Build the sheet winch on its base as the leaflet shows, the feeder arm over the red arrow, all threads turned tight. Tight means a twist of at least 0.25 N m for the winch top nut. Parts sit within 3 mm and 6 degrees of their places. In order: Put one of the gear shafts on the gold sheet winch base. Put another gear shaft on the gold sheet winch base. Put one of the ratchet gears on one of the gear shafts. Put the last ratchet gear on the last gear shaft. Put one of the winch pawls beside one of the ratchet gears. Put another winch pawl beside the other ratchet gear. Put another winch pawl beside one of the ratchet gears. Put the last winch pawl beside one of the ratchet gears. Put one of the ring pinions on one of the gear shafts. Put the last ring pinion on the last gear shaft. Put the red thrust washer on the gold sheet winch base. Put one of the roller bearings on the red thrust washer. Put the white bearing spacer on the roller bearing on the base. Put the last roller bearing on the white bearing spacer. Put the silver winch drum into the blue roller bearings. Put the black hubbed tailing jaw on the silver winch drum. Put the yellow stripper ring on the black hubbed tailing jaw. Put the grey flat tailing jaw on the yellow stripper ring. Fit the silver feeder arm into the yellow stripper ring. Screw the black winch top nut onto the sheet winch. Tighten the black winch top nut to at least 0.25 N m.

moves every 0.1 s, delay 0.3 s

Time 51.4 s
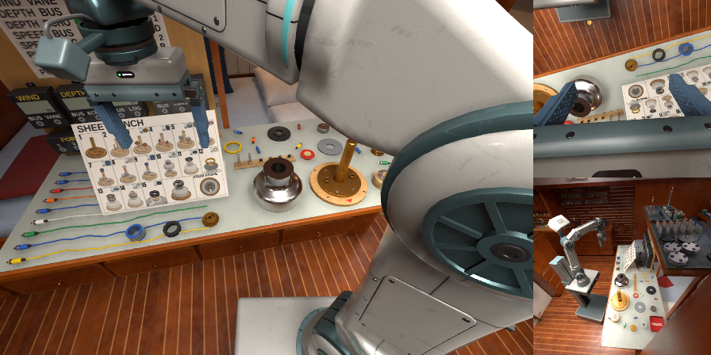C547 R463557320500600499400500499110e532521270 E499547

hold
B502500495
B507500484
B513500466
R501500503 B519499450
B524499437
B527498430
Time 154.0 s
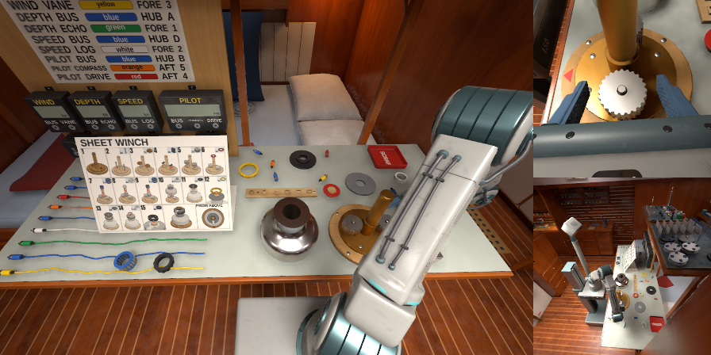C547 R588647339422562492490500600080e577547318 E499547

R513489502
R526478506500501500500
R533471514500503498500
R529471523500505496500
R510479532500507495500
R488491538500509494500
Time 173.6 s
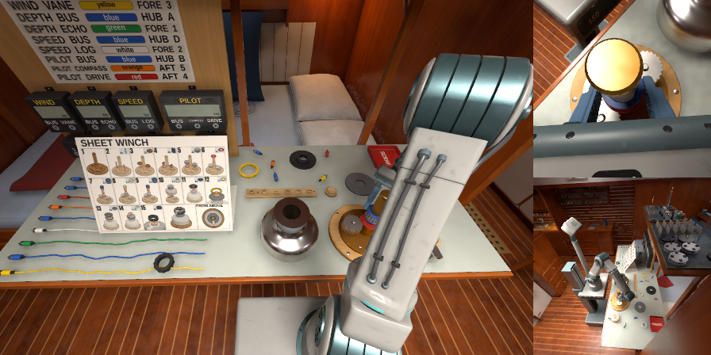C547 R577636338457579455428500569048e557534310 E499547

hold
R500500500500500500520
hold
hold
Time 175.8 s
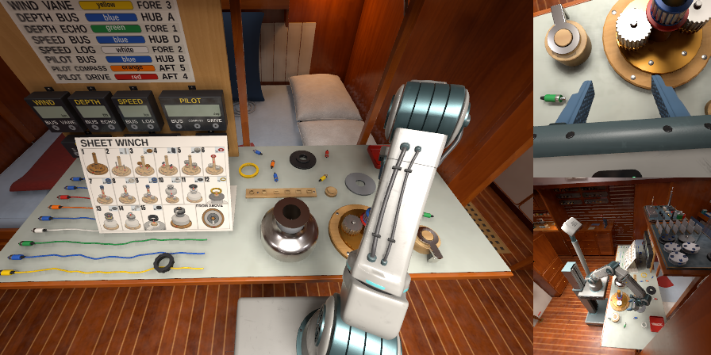C547 R601637363491580441401500514068e564551330 E499547

R521507523501481500500
R521507522501481499500
R521508523501481499500
R521507524501481500500
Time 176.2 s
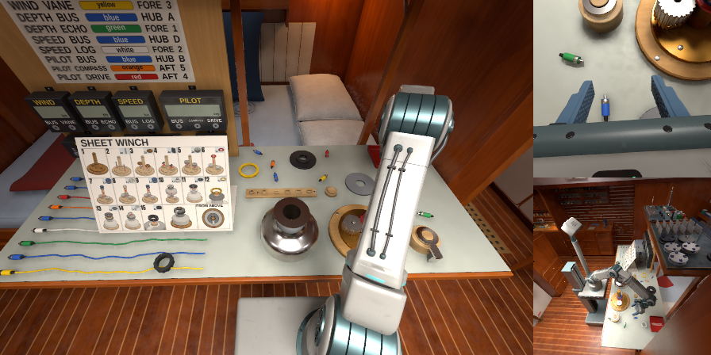C547 R610640372507580441401499487068e566558336 E499547

R521507524501481500500
R521507523501481500500
R520507524501481500500
R520508523501482500500
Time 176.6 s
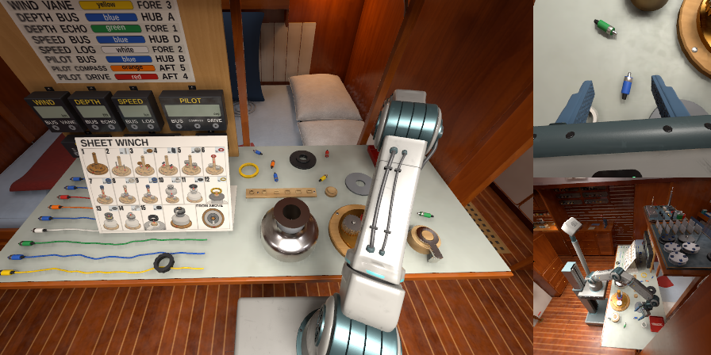C547 R619643382523581446408500460068e567564340 E499547

R518510521501484500500
R513515516501488500500
R508518510500492500500
R503513505
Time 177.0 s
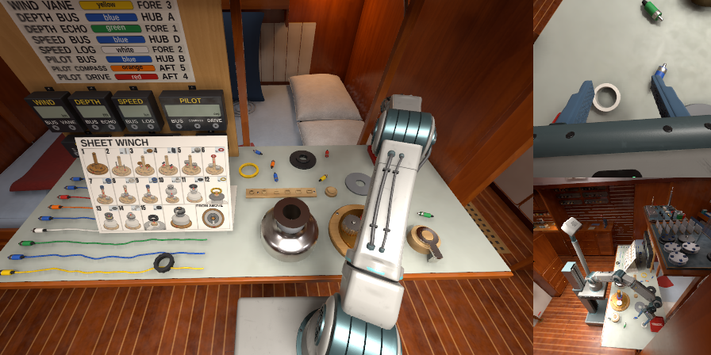C547 R628646392536582455422499437068e569570343 E499547

R501505501
R500500500501500499500
hold
hold
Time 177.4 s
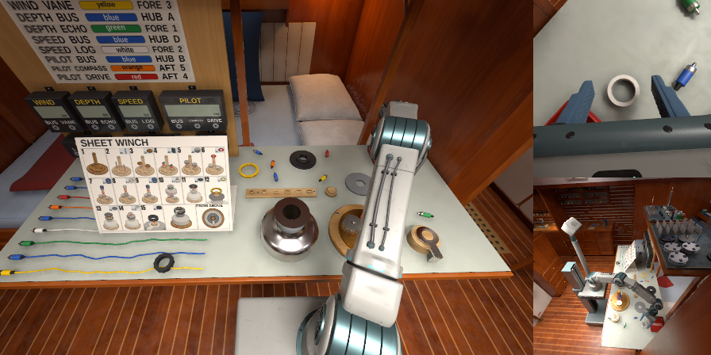C547 R632653396541582460431499428068e571575345 E499547

R500510500500500500492
R500519499
R500523499
R500518500
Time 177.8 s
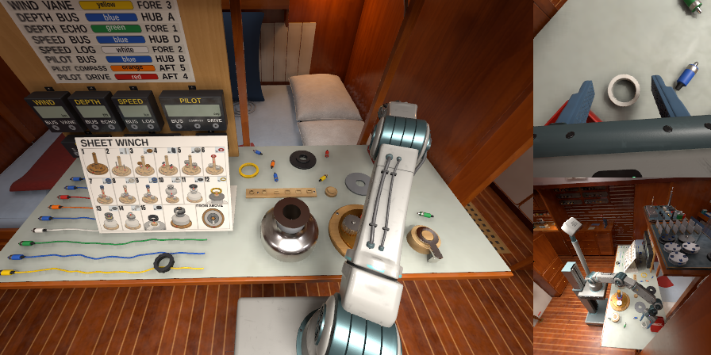C547 R632653397541582460431500428068e570575345 E499547

R500511500
hold
hold
hold
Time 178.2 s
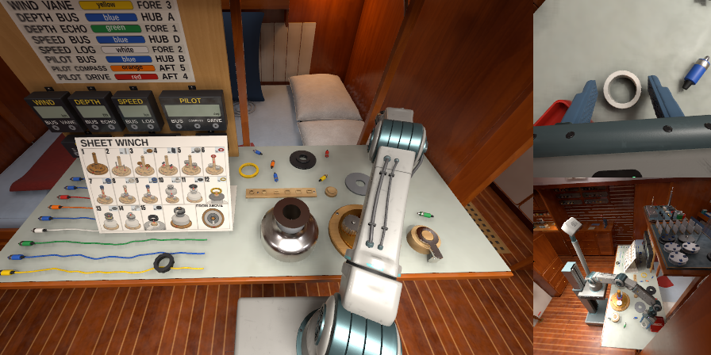C547 R632661396541582460431500428060e571579347 E499547

R500500500500500500460
R500500500500500500460
R500500500500500500460
R500500500500500500490
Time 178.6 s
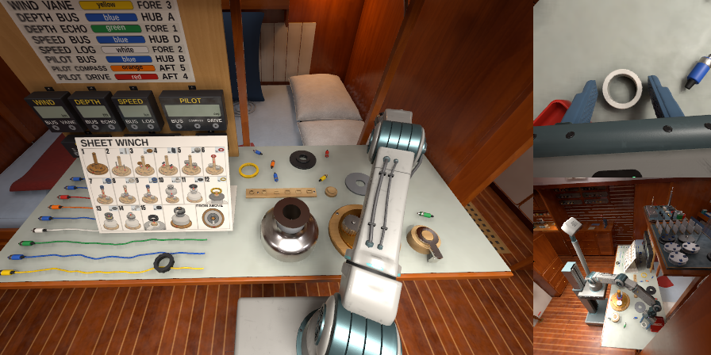C547 R632662396541582460431500428056e571579347 E499547

R498491498500499500490
R496475496500499500490
R489464489500497500500
R480463478500494500500
R474464470500492500500
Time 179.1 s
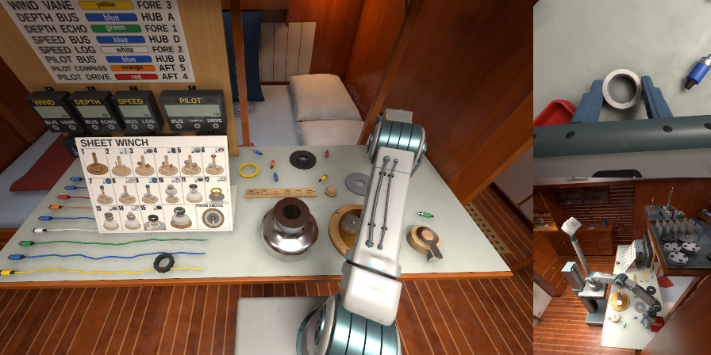C547 R632661396542582460431500428045e570578346 E499547

R471464467500492500500
R471465468499492500500
R471466469499492500500
R471465468499492501500
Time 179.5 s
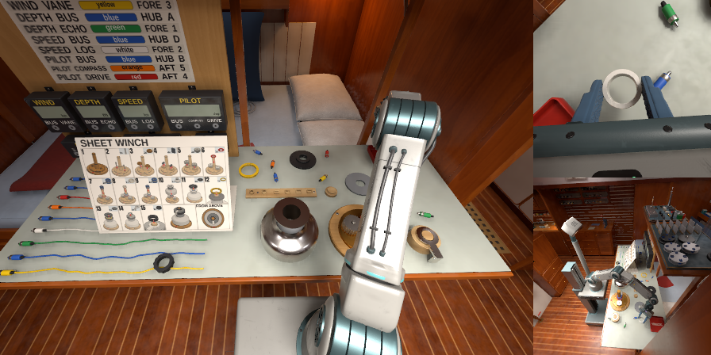C547 R625646388545582464437501422045e564559337 E499547

R471465468500492501500
R472465468500492500500
R472465468499492500500
R471465469499491500500
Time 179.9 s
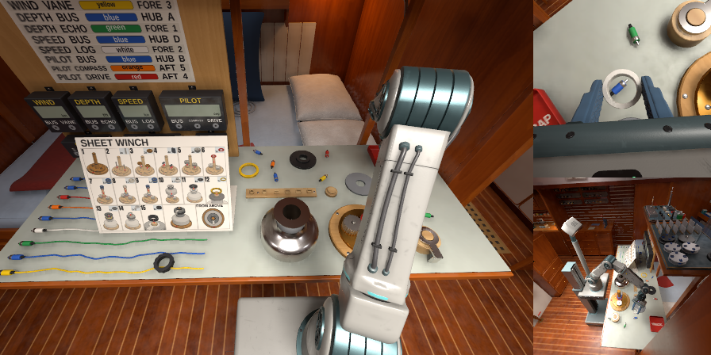C547 R613631375549582470447500415045e555540321 E499547

R471465468499491500500
R470467467499492500500
R470471466500492500500
R469478466500492500500
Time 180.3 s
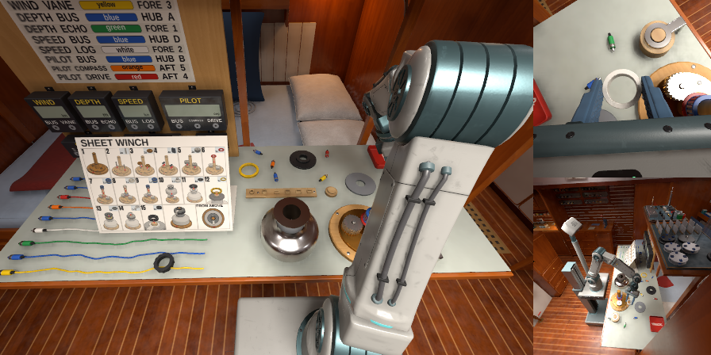C547 R601617362552582476458500409045e547528300 E499547

R468488465499492500500
R472500470499494500500
R481511480499496500500
R490513490
